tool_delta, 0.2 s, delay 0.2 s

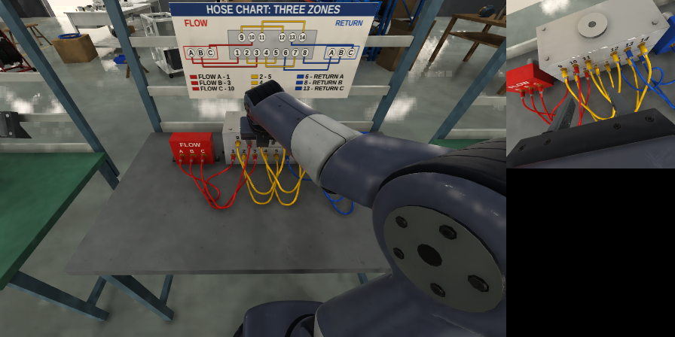R 24 362 502, 0 82 58, 100 0 1, 63. Base. Head 0 44. Camera 585, 0 69 72, 100 0 0

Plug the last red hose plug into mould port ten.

R467526434500506500517 B500500500 E499500
